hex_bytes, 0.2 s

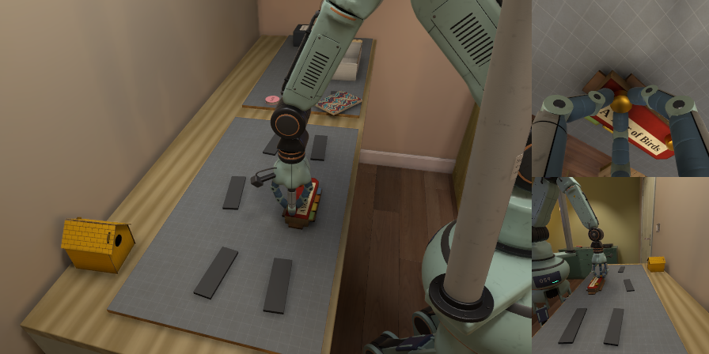R 32 637 674, 0 100 0, 5 0 100, 17, tips 0 -16 145, 15 8 146, -14 8 145. Base. Camera 690, -3 63 78, 100 5 0

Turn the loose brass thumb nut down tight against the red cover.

7FC80D8007FF7FCD35FC0800800800800800800800800800800800800
